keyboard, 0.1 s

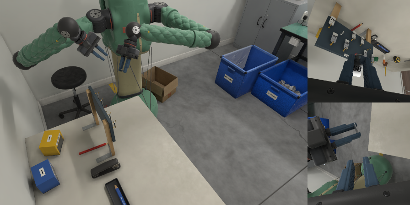R -249 553 904, 57 80 20, -54 55 -64, 18. L -156 624 888, -28 77 -57, 88 -2 -47, 19. Base. Camera 985, 1 70 72, 100 -1 0

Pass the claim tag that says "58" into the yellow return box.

R> d12 f2 s2 i1 q1 x2 L> a1 r4 w6 k1 e4 l1 x19
